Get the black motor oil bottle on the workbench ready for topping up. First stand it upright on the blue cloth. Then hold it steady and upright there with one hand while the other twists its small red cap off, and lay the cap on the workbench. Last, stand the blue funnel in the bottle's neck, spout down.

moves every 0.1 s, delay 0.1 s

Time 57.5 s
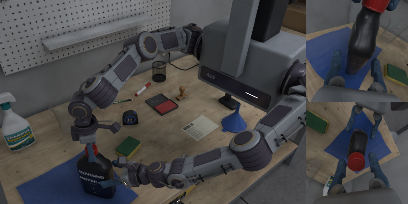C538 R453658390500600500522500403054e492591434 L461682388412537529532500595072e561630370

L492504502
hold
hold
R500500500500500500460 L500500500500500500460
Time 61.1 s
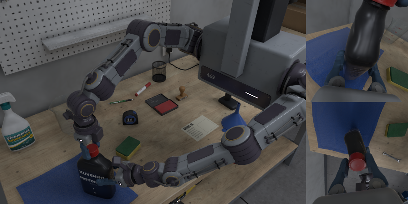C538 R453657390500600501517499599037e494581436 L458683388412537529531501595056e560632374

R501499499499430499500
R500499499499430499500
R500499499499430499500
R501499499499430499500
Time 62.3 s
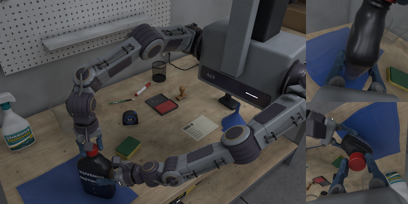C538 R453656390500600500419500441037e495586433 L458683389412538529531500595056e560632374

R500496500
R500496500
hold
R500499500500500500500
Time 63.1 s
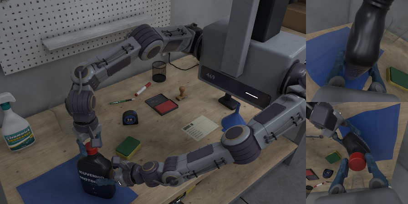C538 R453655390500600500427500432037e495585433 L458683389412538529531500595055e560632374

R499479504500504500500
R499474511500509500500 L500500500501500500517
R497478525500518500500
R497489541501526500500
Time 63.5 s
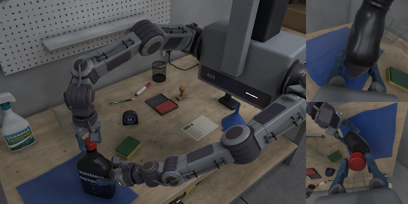C538 R452648392500600499422499437037e497579435 L458683388412538529531500595058e560632374

R496502554501534499500
R495511560501538500500
R495521560500534500500
R495530559500525500500 L500499500
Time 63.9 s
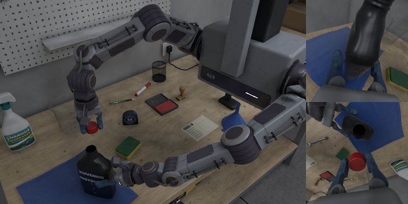C538 R451649410500600500404500472037e501570437 L458683389412538529531499595072e560632374

R495539555501519500500 L503497499
R495545552501517500500e487516498 L508494497
R496548549501517500500 L518489493
R496549548500516500500 L527482490
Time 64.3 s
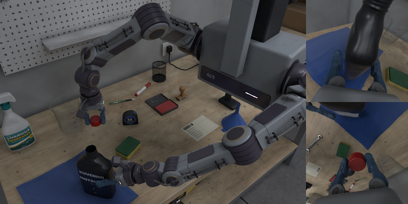C538 R449663429500600500400500496037e497574437 L460682388412538529531500595072e562629368

R497552545500515501500 L535473488
R497555540500513501500 L538465488
R498559531501510501500 L530461491
R498561522501507501500 L518461495
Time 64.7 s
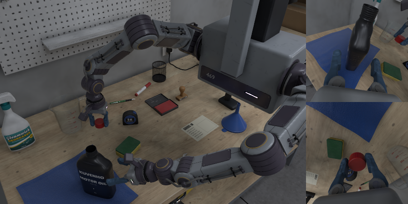C538 R448681445500600500401500514037e488585440 L472672384412538528530500595072e571618353

R498559512500505501500 L507468498
R499553505500504501500 L502477499
R500541501 L500488500
R500530500 L500495500
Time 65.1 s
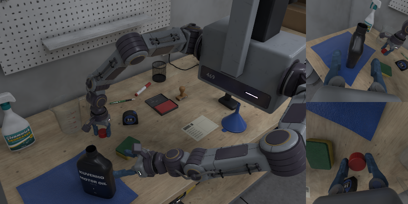C538 R447701449500600501402500520037e483600442 L475662383412538529531500595072e573611349

R500521499
R500516499
R500510499
hold
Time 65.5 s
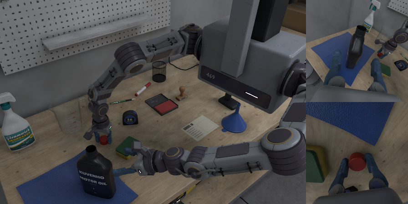C538 R447709449500600500402500521037e482605443 L475661383412538529531499595072e574611349

hold
hold
R500500500500500500518
hold
hold
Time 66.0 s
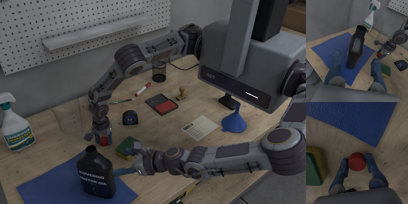C538 R447710449500600500402500521037e482605443 L475661383412538529531499595072e574611349

hold
hold
hold
hold
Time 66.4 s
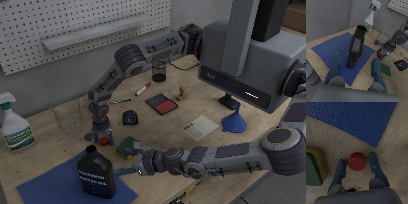C538 R447710449500600500402500521055e482605443 L475661383412538529531499595072e574611349

hold
R500499500 L500499500
R500495500 L502496500501500501500
R500490500 L505492499502499501500
R500480499 L509485497506498501500
R501470499 L513478496511498501462
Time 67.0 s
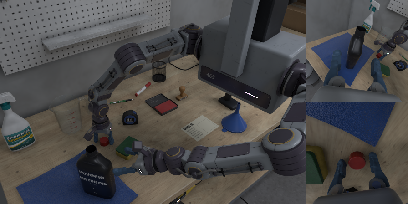C538 R447707449499600500402499521055e482602442 L476659383411536529531498595072e575610348

R501457499 L518469495518497501500
R500447500 L522462494524496501500
R499441499498501501500 L525458494527496501500
R498438498496504502488 L525458493528497501500
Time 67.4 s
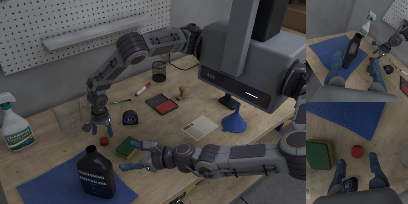C538 R447692449499600500402499521055e486588441 L482648381410529532526477594059e585607342

R497437495490509506500e519451507 L523462494524498501500
R495436493484514509500 L519468495519499501500
R494436492478518512500 L514477497512500501500
R493437492474520512500 L509484498507500500500
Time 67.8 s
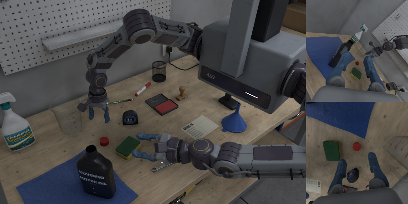C538 R446670447490599487406494532044e493570445 L490635379409518536524453585034e595606338

R493441492473519511500
R494446492475517509500
R494453493480513507500 L500499500
R496461495484510504500
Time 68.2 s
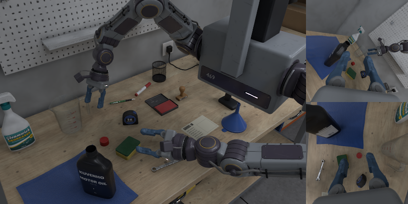C538 R444649444472588463416496554043e500557455 L492633379409517537524450583034e597605338

R497472496490506502500
R498481498494504501500
R499490498497501501500
hold
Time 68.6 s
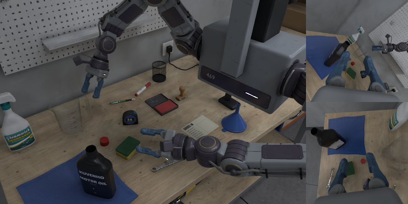C538 R443640443466583455420500561043e503553459 L492632379409517537524450583034e597605338

hold
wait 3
R500501500
hold
hold
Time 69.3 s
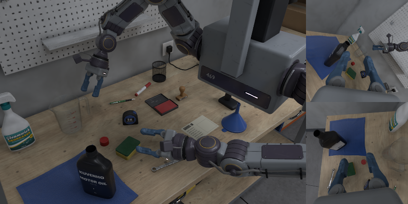C538 R443639443466582454420500560043e503553459 L492633379409517537524450583034e596605338

hold
B499501499
B498504495
B495509488
B491516479
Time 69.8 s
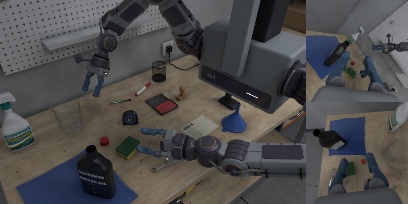C538 R445639444465582455421500562043e505553460 L492632379409517538525450583034e597605337

B486523469
B483530460
B480536453
B478541446
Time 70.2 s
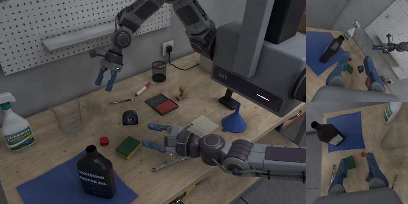C538 R458639455460582459429500570043e520553464 L498632386414517548534450579034e597605332

B475546439
B473551433
L501500499 B471555428
B470559423
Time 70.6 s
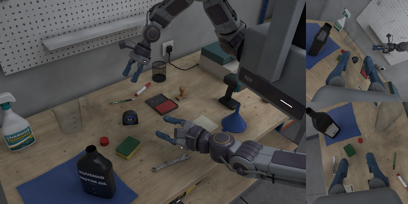C538 R485639471453582467443500582043e547553468 L511633395425517564549450571034e597605323

B469561420
B468563418
B468564417
L500500499501500500500 B468564416
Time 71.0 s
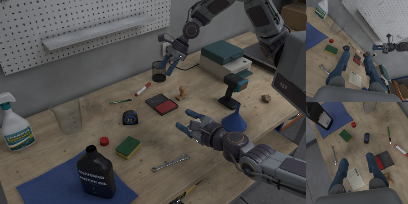C538 R521639483446582480465500594043e580553465 L528633402443517580565450557034e594605312

B468563417
L500500500 B468562419
B469560422
B471557426
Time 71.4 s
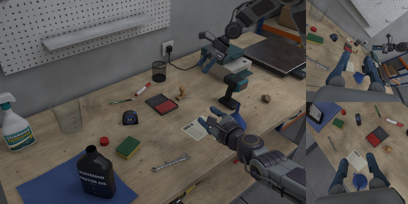C538 R559639485443582493488500599043e612553454 L546633406464516592576449539034e589605302

B473553431
B474548436
B476543442
R500500501 B479538449
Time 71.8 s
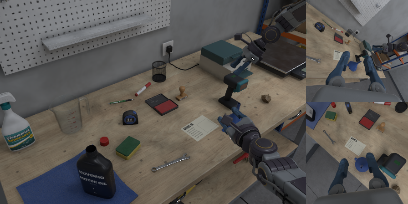C538 R589639481443582504508500600043e635553440 L561633405482516597583449524034e583605295

B483532457
B486526466
B489519474
B492512483
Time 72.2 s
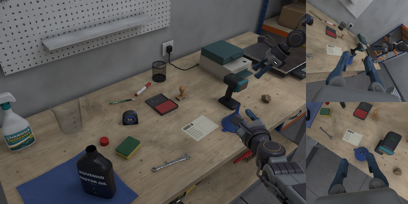C538 R605639476444582510519500598043e646553430 L569633403492516598585449515034e579605292

B496505492
hold
hold
hold
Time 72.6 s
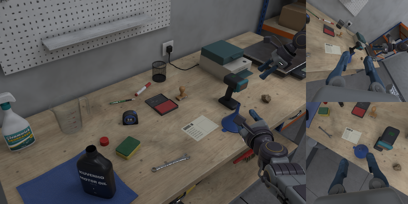C538 R607639475444582511520500598043e648553429 L570633404494516598585449514034e579605291

hold
R500505500
R500511500
R500524501
R500535501
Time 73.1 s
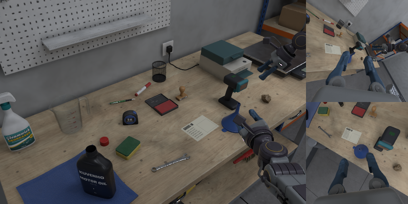C538 R607642475444582511520500598043e646555431 L570633403494516598585449514034e579605291

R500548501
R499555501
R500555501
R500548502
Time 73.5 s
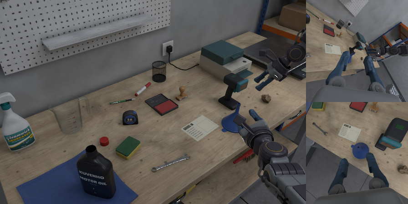C538 R606658476444582511520500598043e640565440 L570633403494516598585449514034e579605291

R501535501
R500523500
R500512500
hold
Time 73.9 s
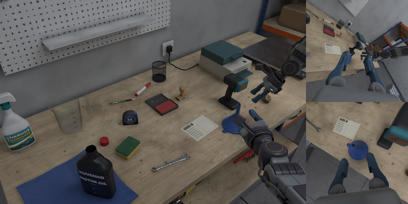C538 R607670476444582511520500598043e638572445 L570633403494516598585449514034e579605291

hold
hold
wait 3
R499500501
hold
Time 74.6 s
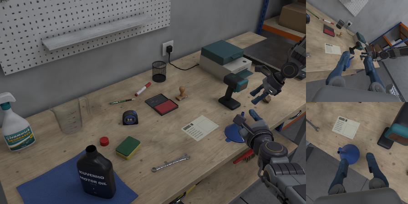C538 R607671476444582511520500598043e638573445 L570633403494516598585449514034e579605291

hold
hold
R500500496500499500500
R499501492500498500500
R498502484500497499500
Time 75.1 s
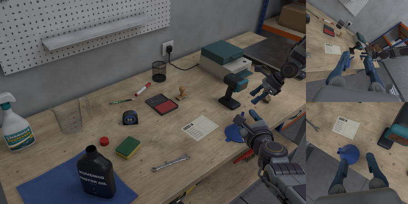C538 R606671476444582511519500598043e638573445 L570633403494516598585449514034e579605291

R497504477500495499500
R496504472500494498500
R497505472500494499500
R497504477500495499500
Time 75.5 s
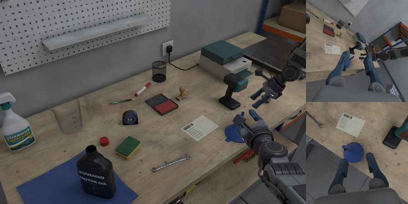C538 R605672468445583508514500599043e635572441 L570633403494516598585449514034e579605291

R498503484
hold
hold
hold
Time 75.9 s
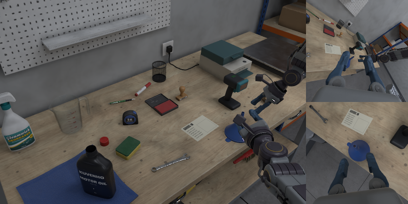C538 R605673463445583506510499599043e634572439 L570633403494516598585449514034e579605291

hold
R497504499
R494509498
R489518498
